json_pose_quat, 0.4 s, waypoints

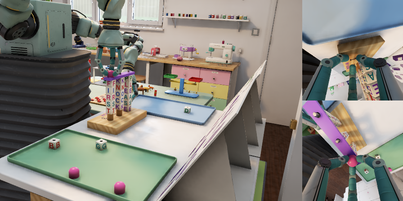R 388 -161 214, 0 0 -100, 18 -98 0, 20, tips 0 -19 145, 16 9 146, -15 8 145. L 394 4 53, 11 -61 -79, 98 18 0, 22, tips 0 19 147, 16 -10 147, -16 -9 147. Base. Camera 701 -1089 395, -16 95 -28, 98 18 5
{"right": {"position": [0.388, -0.161, 0.214], "rotation": [0.000, 0.996, 0.090, -0.001], "gripper": 0.020, "thumb": [0.000, -0.019, 0.145], "index": [0.016, 0.009, 0.146], "middle": [-0.015, 0.008, 0.145]}, "left": {"position": [0.394, 0.004, 0.053], "rotation": [0.249, 0.604, 0.727, -0.209], "gripper": 0.022, "thumb": [0.000, 0.019, 0.147], "index": [0.016, -0.010, 0.147], "middle": [-0.016, -0.009, 0.147]}, "base": [0.000, 0.000, 0.000]}

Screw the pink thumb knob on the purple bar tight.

{"right": {"position": [0.389, -0.161, 0.215], "rotation": [0.001, 0.996, 0.091, -0.002], "gripper": 0.007, "thumb": [0.000, -0.017, 0.145], "index": [0.015, 0.007, 0.145], "middle": [-0.013, 0.007, 0.144]}, "left": {"position": [0.395, 0.004, 0.053], "gripper": 0.024, "index": [0.018, -0.011, 0.147]}}
